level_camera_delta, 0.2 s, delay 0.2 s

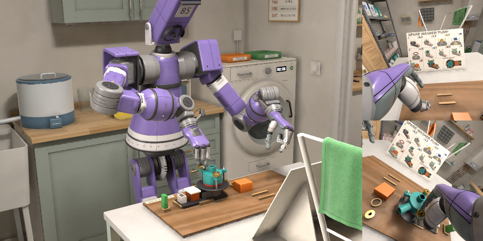R 58 542 1516, 1 100 1, 45 0 -89, 10, tips 16 29 124, 15 64 125, 7 45 63, -10 43 56. L 329 502 1568, -34 88 -33, -71 -1 71, 23, tips 15 -20 125, 15 -73 126, 7 -43 74, -10 -40 66. Base. Camera 665, -1 24 97, 100 3 0

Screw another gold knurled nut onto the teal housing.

R499501500500598501490t502511497i501490497m500500500r500500500 L500499500500500500501t500500500i500500500m500500500r500500499 B500500500
